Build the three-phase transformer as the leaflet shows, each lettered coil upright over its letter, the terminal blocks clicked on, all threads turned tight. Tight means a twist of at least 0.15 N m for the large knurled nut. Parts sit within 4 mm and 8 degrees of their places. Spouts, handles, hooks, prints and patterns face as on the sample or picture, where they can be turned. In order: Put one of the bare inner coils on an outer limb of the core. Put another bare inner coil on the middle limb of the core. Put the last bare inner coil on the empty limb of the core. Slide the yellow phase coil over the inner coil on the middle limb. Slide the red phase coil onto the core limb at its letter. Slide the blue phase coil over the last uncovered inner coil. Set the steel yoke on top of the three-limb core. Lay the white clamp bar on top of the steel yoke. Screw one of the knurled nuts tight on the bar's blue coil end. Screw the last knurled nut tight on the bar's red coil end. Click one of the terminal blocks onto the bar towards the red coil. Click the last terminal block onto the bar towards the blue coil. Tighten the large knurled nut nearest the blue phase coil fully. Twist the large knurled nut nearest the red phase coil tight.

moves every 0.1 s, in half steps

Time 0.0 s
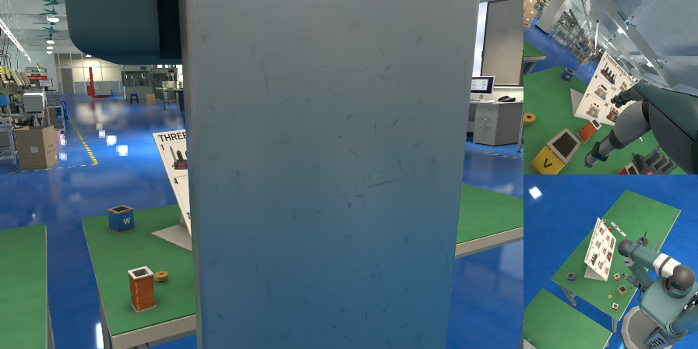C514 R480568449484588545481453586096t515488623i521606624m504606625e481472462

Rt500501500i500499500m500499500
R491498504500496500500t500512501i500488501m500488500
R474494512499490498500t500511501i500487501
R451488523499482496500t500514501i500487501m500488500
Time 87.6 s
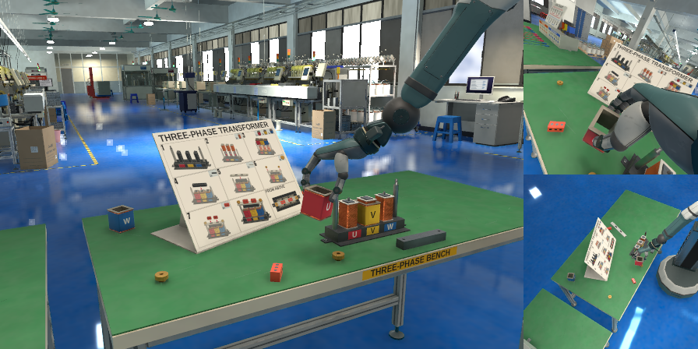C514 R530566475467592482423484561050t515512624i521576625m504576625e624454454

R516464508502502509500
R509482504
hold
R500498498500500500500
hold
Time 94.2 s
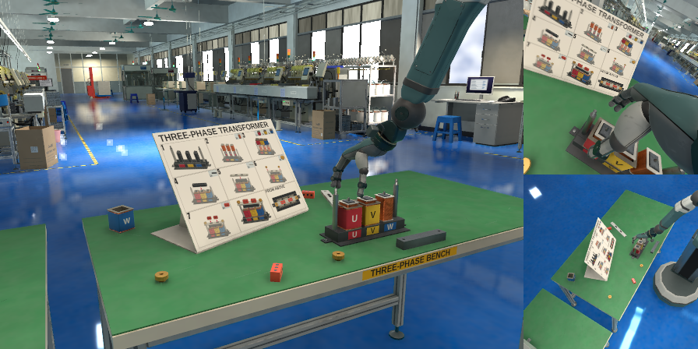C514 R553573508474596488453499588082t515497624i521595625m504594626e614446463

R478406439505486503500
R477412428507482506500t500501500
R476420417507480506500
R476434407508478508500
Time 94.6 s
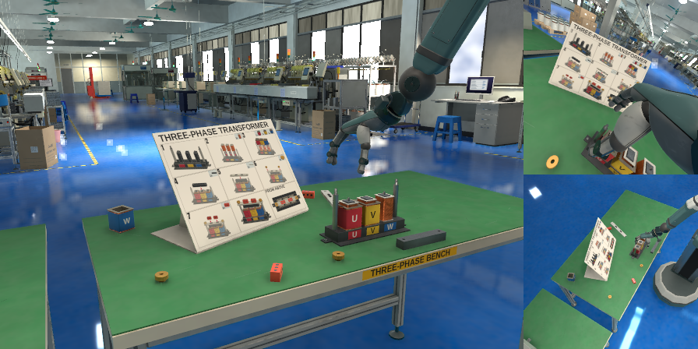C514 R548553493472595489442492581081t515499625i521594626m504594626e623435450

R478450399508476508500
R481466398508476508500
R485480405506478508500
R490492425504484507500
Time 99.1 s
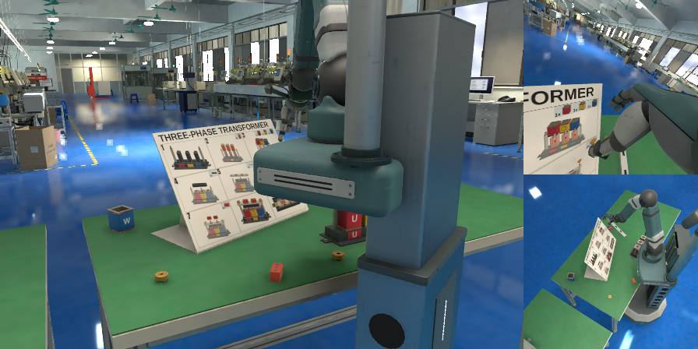C514 R515546578473594523519482597080t515499625i521594626m504594626e534429490

R498482500 B500500500
R496460501500498500500
R483434504498496500500
R466420506496492499500
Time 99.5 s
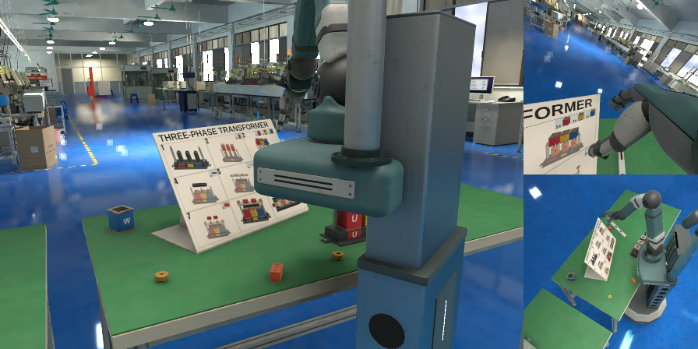C514 R513537578473594521517483597080t515499625i521594626m504594626e534427484

R440422507495484497500
R419434508493478494500
R401454508491476494500
R392472503491474496500
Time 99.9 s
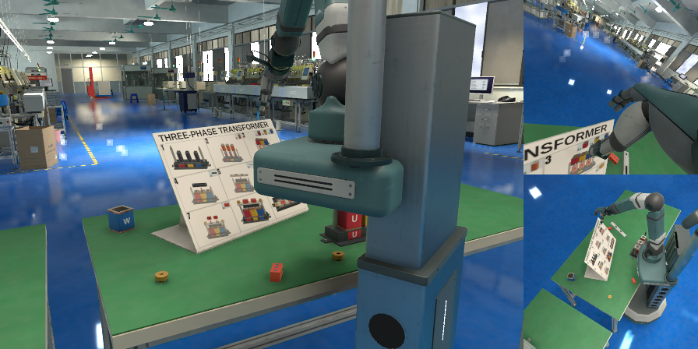C514 R497525580474596512502488599081t515499625i521594626m504594625e533425477

R387488498491474496500
R387500492493474494500
R388512486493474494500
R389524482493474494500
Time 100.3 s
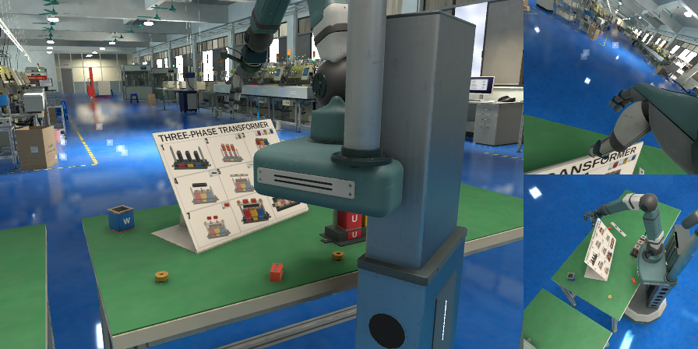C514 R475525578477597503483493598081t515499625i521594626m504594626e527427482

R390534478493474494500
R395542475493476494500
R400548470493478494500
R403552467493478494500
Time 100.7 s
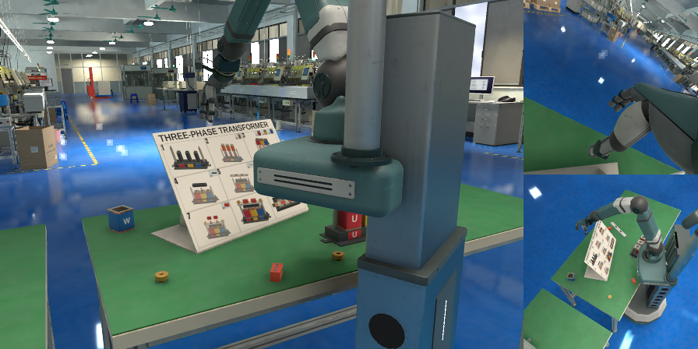C514 R457533573482598495468499595081t515499625i521594626m504594625e518431489

R406554464495478495500
R409556460495478495500
R411558459495478495500
R412560457495480495500
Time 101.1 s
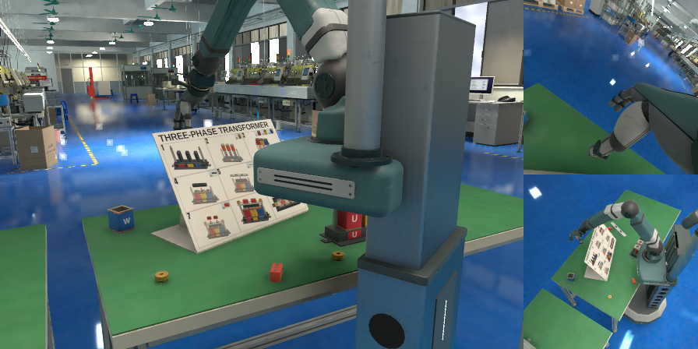C514 R437546565489599489452505588081t515499625i521594626m504594625e507438494

R417562454497480495500
R420562451497480495500
R422564449497480495500
R423564447497480495500
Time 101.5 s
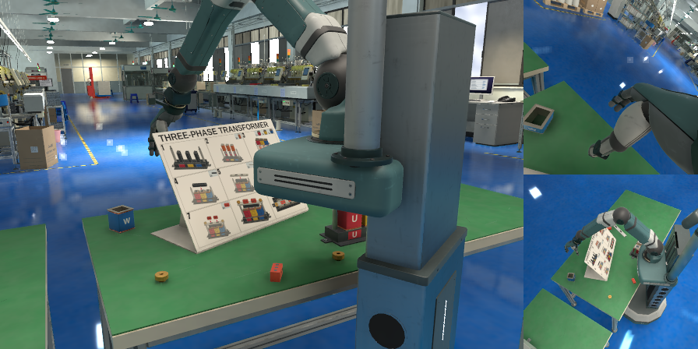C514 R423557557494599485442508581081t515499625i521594626m504594626e495446497

R427566446498482493500
R429566445496482493500
R430566441497482495500
R432566441497482495500
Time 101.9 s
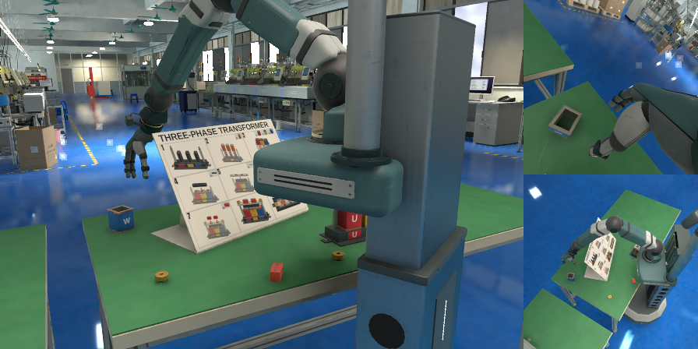C514 R407572544502598482431514571081t515499625i521594626m504594625e483457497

R442562444499484496500
R450554452499486496500
R464538464499490498500
R476526473499494498500
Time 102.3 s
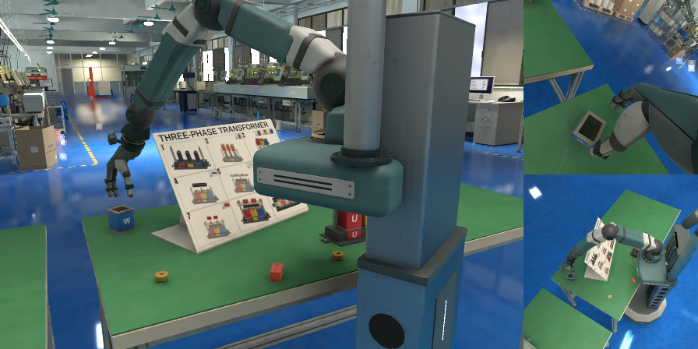C514 R398582536507598482426517564081t515499625i521594626m504594625e475466496

R487512484500496500500
hold
hold
R500500500
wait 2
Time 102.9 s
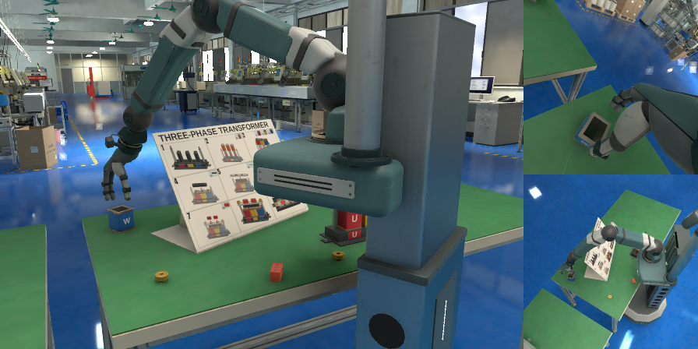C514 R397584534507598482425517564081t515499625i521594626m504594625e473468495

hold
R503498497500498498500
R504500491502494499500
R505500489502492499500
R504500491502494499500
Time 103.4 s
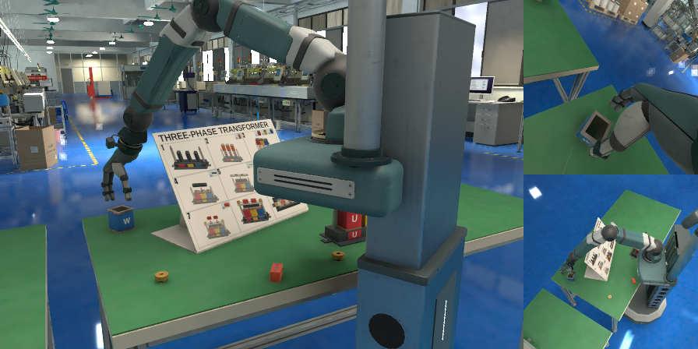C514 R398584533508598483423517562081t515499625i521594626m504594625e473467495

R503500495
hold
hold
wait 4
R500512500t500504500i500496500m500495500
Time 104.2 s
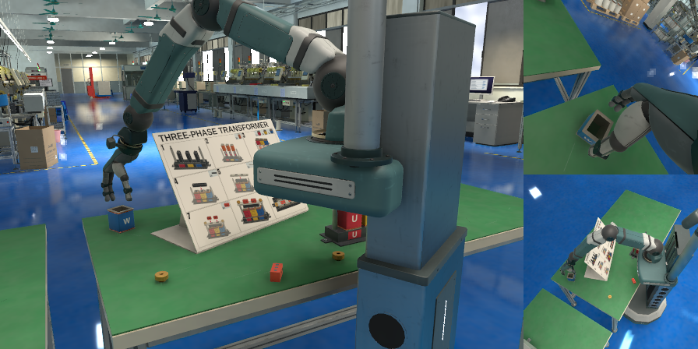C514 R398583532509598484422517560081t515499625i521594626m504594625e474466494

R500524500
R500538498t500504500i500496500
R500542500500498500500t500504500i500496500m500495500
R500536500t500504500i500496500m500495500
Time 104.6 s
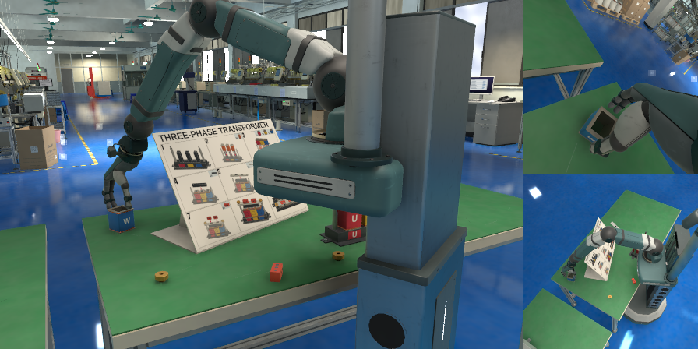C514 R398590532509598484422517560071t515504625i521589626m504589626e472471495

R500524500500500500500t500504500i500496500m500495500
R500514500t500504500i500496500m500495500
Rt500504500i500496500m500495500
Rt500504500i500495500m500495500
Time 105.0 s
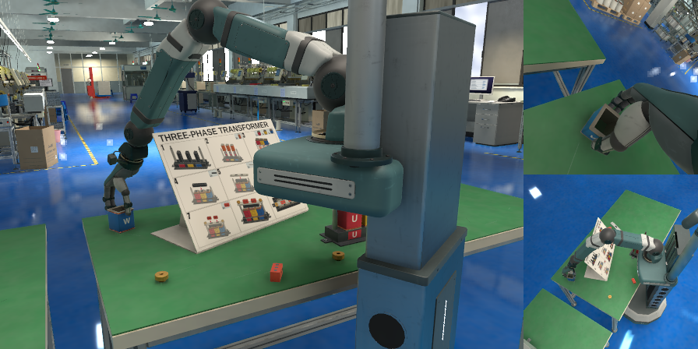C514 R398594532509598484422517560060t515508625i521584626m504582626e470473496

Rt500504500i500495500m500495500
Rt500504500i500495500m500495500
Rt500499500i500495500m500494500
Ri500495500m500500499
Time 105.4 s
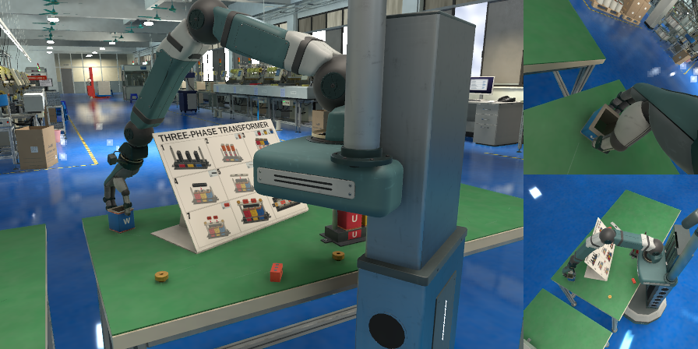C514 R398594532509598484422517560054t515510625i521579626m504578626e471473496

Rt500504500i500498500m500498499
Rt500514499i500495499m500497499
Rt501521498i500491499m501494499
R500496500t501522497i499489498m501493499
R500482500t501522497i499487498m500491498
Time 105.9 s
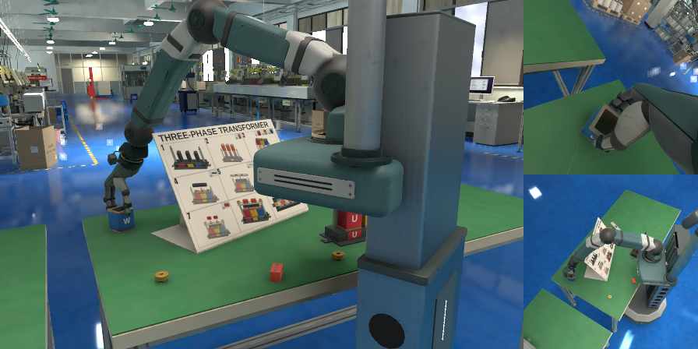C514 R398594532509598484422517560051t515512625i521577626m504578625e471473496

R500462500
R503430497m500490498
R506406493
R508390492
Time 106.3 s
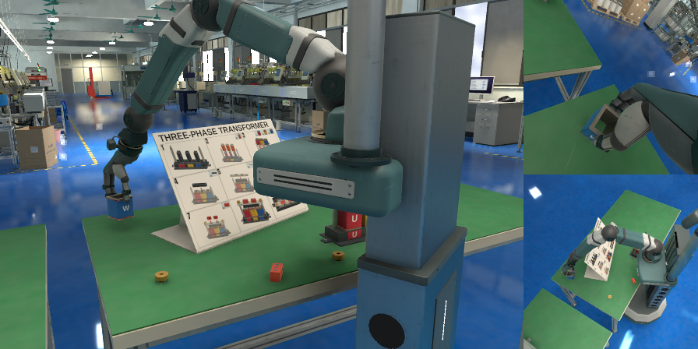C514 R398582531509598484422517560051t515512625i521577626m504578626e474465494

R511386490
R513384489500498498500
R514386487
R514394487
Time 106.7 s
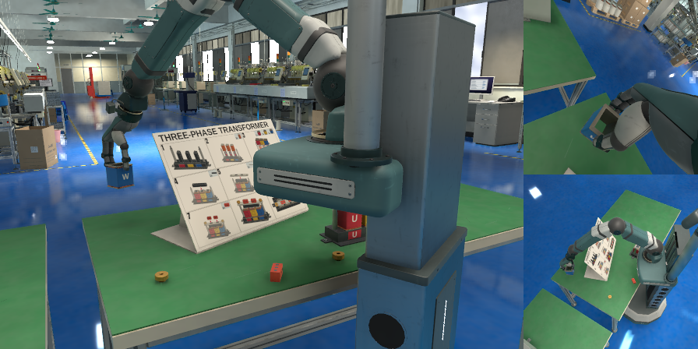C514 R401559529509598484421517559051t515512625i521577626m504577626e483450488

R511406488
R506428493
R503452495
R502478499
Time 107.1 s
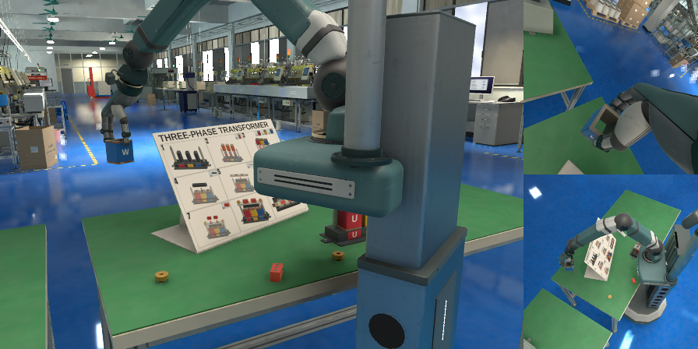C514 R403544528509598484421517559051t515512625i521577626m504577626e489443484

R500492500500500500500
R500498500
hold
hold
B496500502
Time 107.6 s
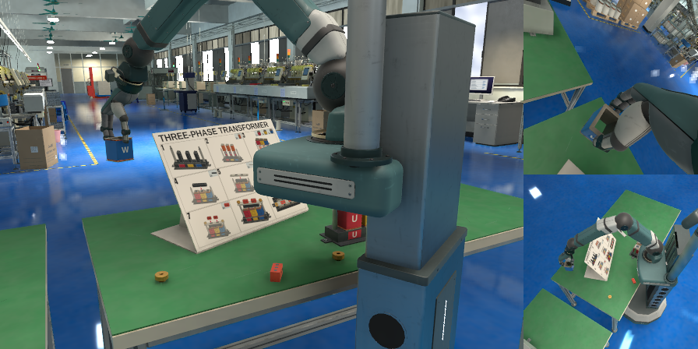C514 R403543527509598484421517559051t515512625i521577626m504577626e490443484

B489500506
B480500511
B471500516
B463499520
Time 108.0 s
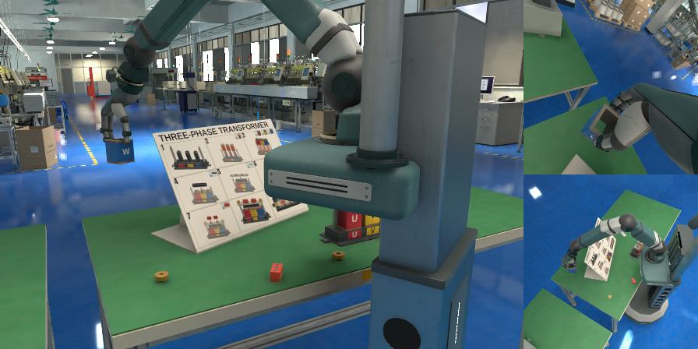C514 R405543521510598484420517557051t515512625i521577626m504577626e495443478

R502496499 B456499524
B449499527
B443499530
B438498535
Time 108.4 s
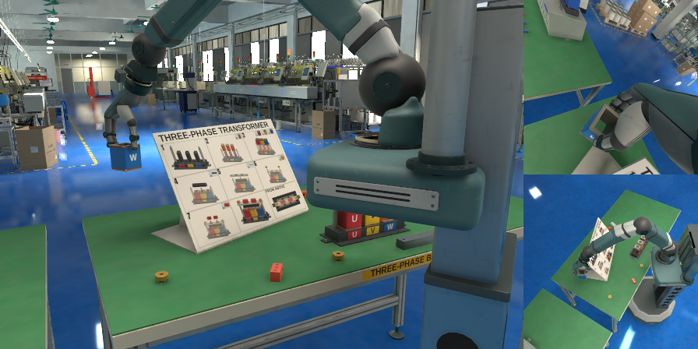C514 R417543496511598485416517551051t515512625i521577626m504577626e509443462

B433498538
R500498498 B429498539
B426497539
B425497542
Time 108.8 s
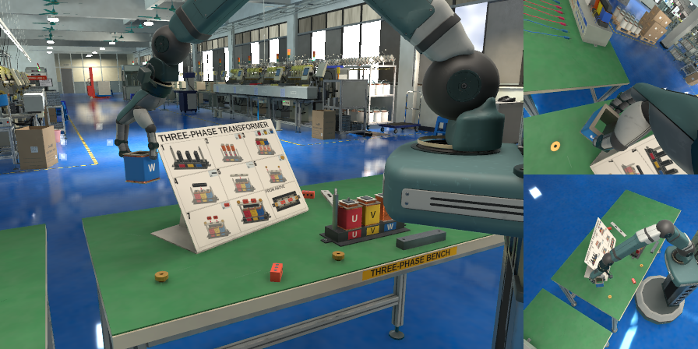C514 R434543469512598486411517542051t515512625i521577626m504577626e531443441

B425497541
B425497540
B426497540
B428497539
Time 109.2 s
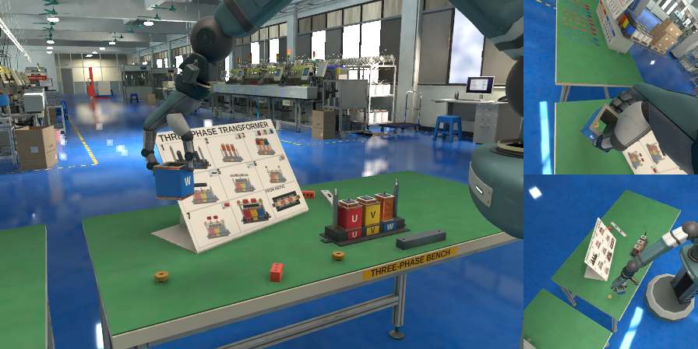C514 R461543434514598488406517530051t515512625i521577626m504577626e557443422

B432497537
B436498535
B442498531
B447498528
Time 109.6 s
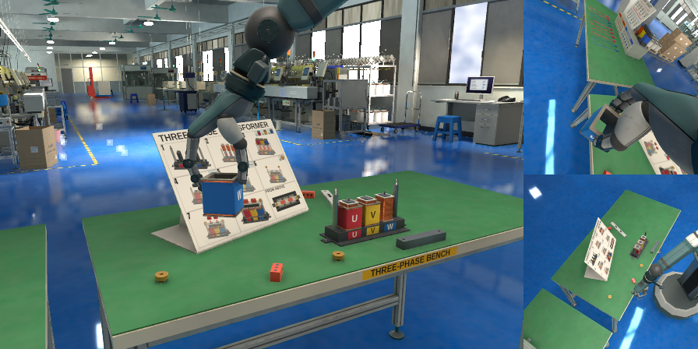C514 R484543410515598489404517520051t515512625i521577626m504577626e582443408

B454498525
B461499520
R500498502 B469499516
R499498504 B477499512
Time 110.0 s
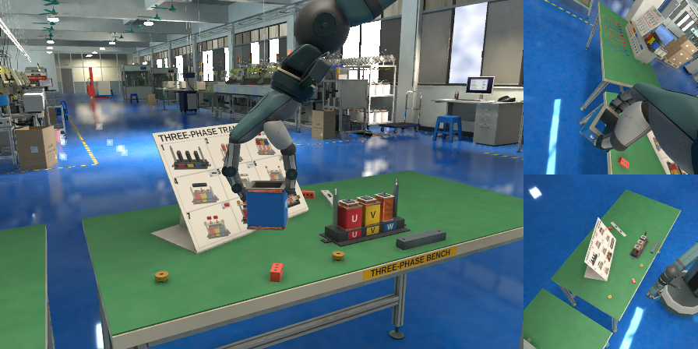C514 R501543396516598490403517514051t515512625i521577626m504577626e598443400

B485499508
hold
B499500496
B501500488
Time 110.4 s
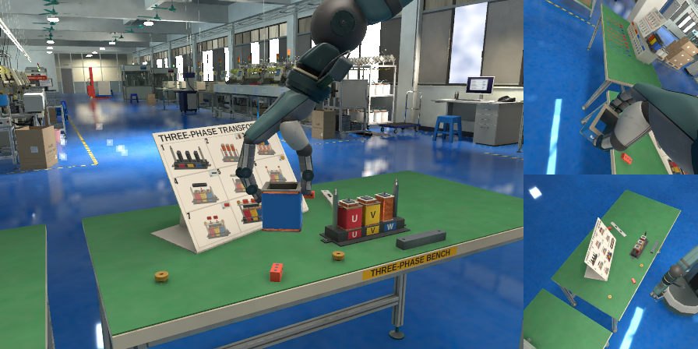C514 R504543395516598490402517514051t515512625i521577626m504577626e602443399

B500500477
B500500467
R500498502 B500500456
R499500504 B500500446
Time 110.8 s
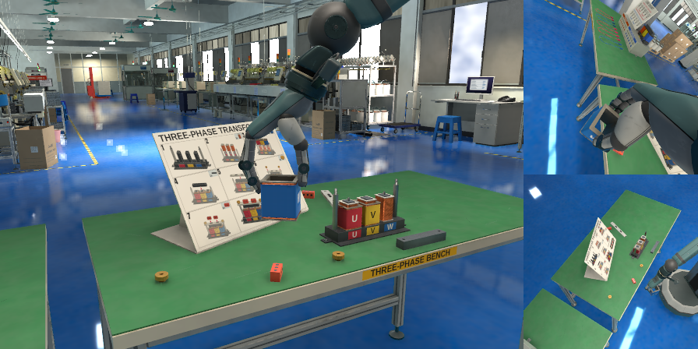C514 R505543407515598489404517520051t515512625i521577626m504577626e602443405

B500500438
R501496502 B500500431
B500500425
B500500420
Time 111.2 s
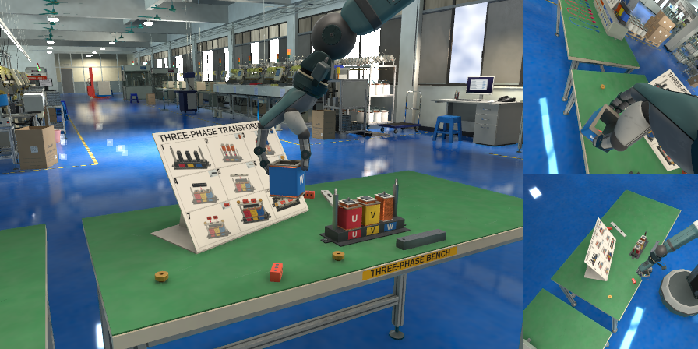C514 R510543442513598486410517540051t515512625i521577626m504577626e605443419

B500499417
R501498502 B499499415
B499499414
B499499414
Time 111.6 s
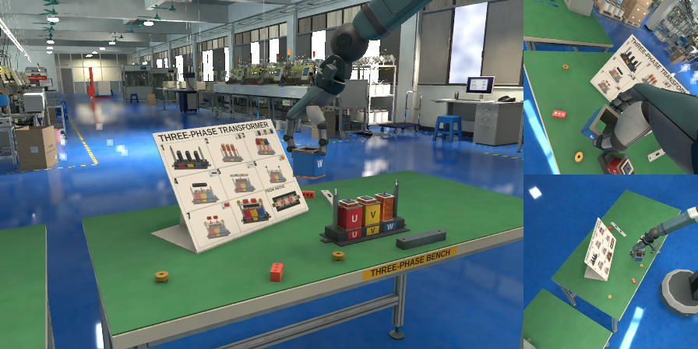C514 R526543479509598484422517560051t515512625i521577626m504577626e612443434

B500499417
B500499421
B500499425
B499499431
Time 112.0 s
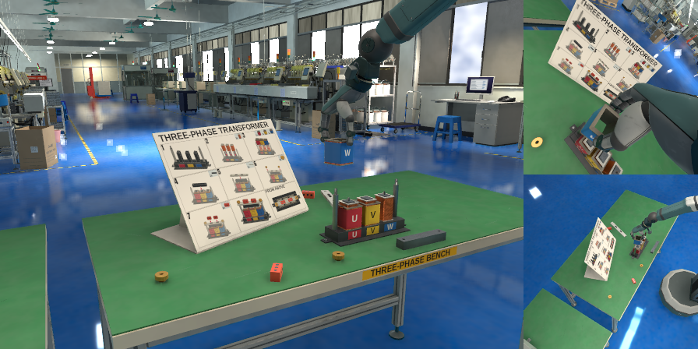C514 R545543507506598482436517575051t515512625i521577626m504577626e622443446

R500498498 B499499438
B500499447
B500499455
R500498500 B500499466
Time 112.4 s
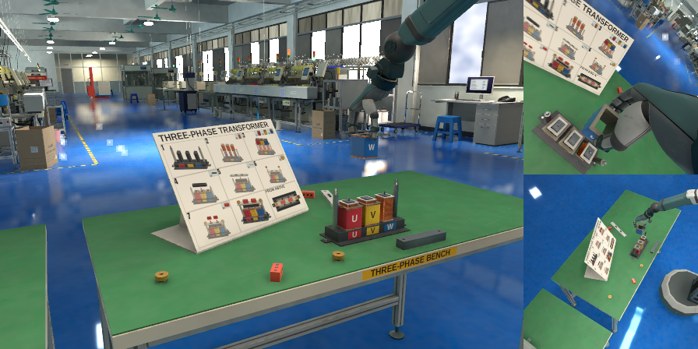C514 R568543528502598481451517585051t515512625i521577626m504577626e630443454

B499499476
R500496498 B499499486
R499498498
hold
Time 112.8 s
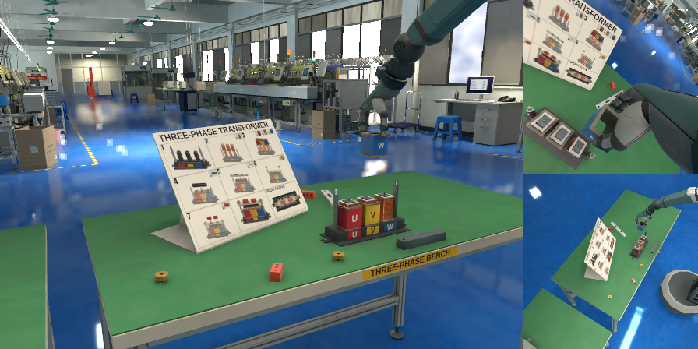C514 R574543532501598481455517588050t515512625i521577626m504577626e633443455

hold
hold
R506512493 B500500500
R514528485
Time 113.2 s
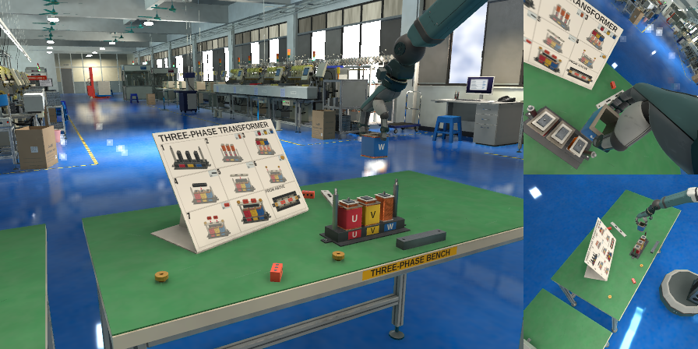C514 R574544532501598481455517588050t515512625i521577626m504577626e633443455

R523550475502498500500
R529564468
R526570472502498500500
R519566480
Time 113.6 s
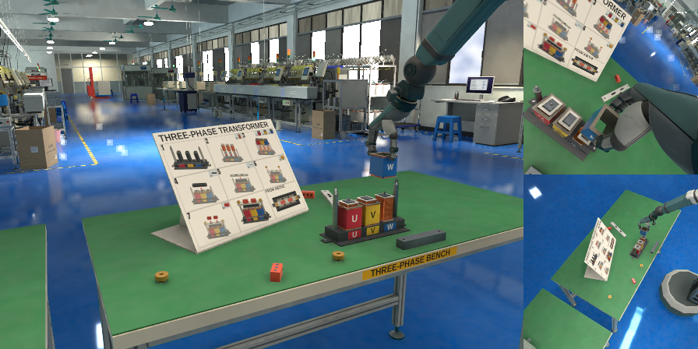C514 R579558526501599483454516587050t515512625i521577626m504577626e633443456

R511552490
R505536495500500500500
R502516499
hold
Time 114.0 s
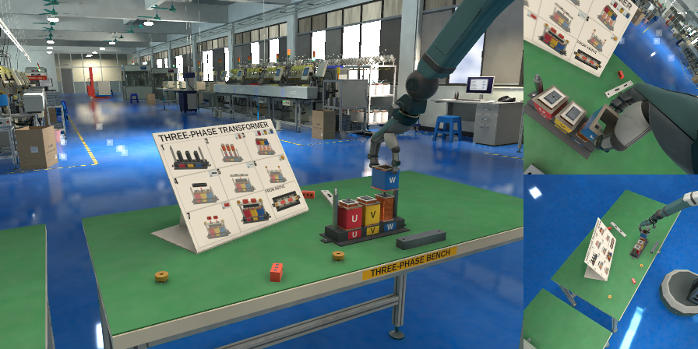C514 R580565525502599483454516587050t515512625i521577626m504577626e632446459

hold
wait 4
R499508498
R499520498500498500500
R500526498
